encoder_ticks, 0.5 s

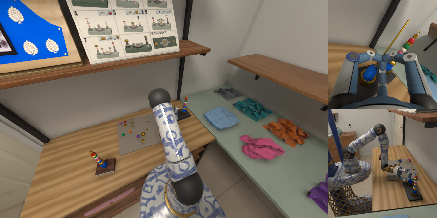R joints 4 52 -8 130 -146 91 -84, 545 -241 897, 72 -69 4, -69 -72 2, 0, tips 0 -8 132, 5 4 133, -7 5 132. Torso joints 472. Base. Camera 14 115 1501, 65 -32 -69, -44 -90 0
2096,2645,1952,3530,390,3081,1089,0,0,-8,132,5,4,133,-7,5,132,472,0,0,2048

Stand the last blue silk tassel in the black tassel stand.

2096,2653,1951,3527,391,3084,1093,0,0,-2,128,-4,-2,125,1,0,125,472,0,0,2048
